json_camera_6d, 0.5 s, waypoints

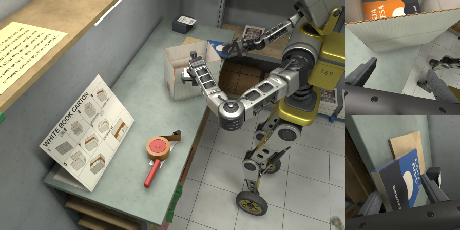R 340 -408 1743, -80 5 59, -44 -72 -53, 72. L 110 -157 1318, 6 20 98, 99 8 -7, 101. Base. Camera 1082, 0 -66 -75
{"right": {"position": [0.340, -0.408, 1.743], "rotation": [-0.403, 0.688, -0.604, -0.438, -0.724, -0.533], "gripper": 0.072}, "left": {"position": [0.110, -0.157, 1.318], "rotation": [0.093, -0.976, 0.197, 0.994, 0.080, -0.073], "gripper": 0.101}, "base": [0.000, 0.000, 0.000]}

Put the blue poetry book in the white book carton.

{"right": {"position": [0.347, -0.442, 1.701], "rotation": [-0.403, 0.687, -0.605, -0.429, -0.726, -0.538], "gripper": 0.000}, "left": {"position": [0.110, -0.156, 1.318], "rotation": [0.096, -0.975, 0.198, 0.994, 0.084, -0.069], "gripper": 0.101}, "base": [0.000, 0.000, 0.000]}
